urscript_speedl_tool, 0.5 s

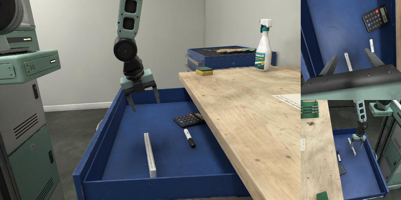R -34 250 744, 21 94 25, 97 -24 6, 83. Camera 395, -2 30 95, 100 7 0

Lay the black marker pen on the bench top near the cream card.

speedl(in_tool([-0.105, 0.135, 0.111, 0.28, 0.10, 0.10]), a=5)
rq_move(15)
